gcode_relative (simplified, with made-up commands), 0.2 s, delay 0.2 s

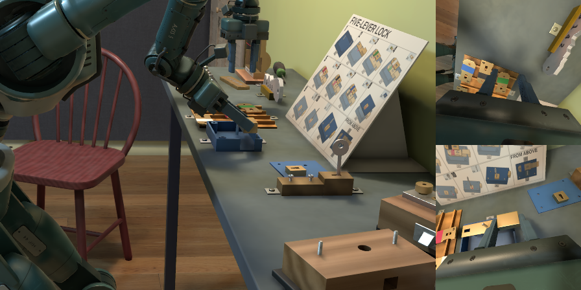R 452 -43 63, 80 0 -60, 0 -100 1, 44. L 517 327 101, 0 0 -100, 99 15 0, 45. Base. Camera 153 -1429 438, 17 94 -29, 99 -16 5

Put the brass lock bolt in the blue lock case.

T1 G91 G1 X-0.5 Y-0.2 Z-6.3 A0.0 B0.0 C0.0 S34.2
